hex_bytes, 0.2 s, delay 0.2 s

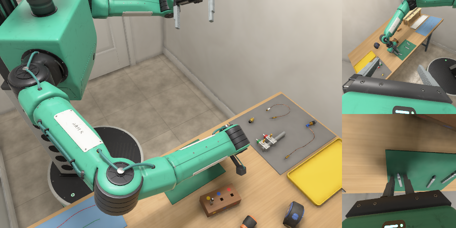R 127 821 488, -27 93 26, -69 0 -73, 25. L 72 442 776, 2 65 -76, -87 39 31, 110. Camera 842, -1 76 65, 100 1 0

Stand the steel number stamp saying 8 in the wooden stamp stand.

7FE80180C800800800C5F800800800800800800000
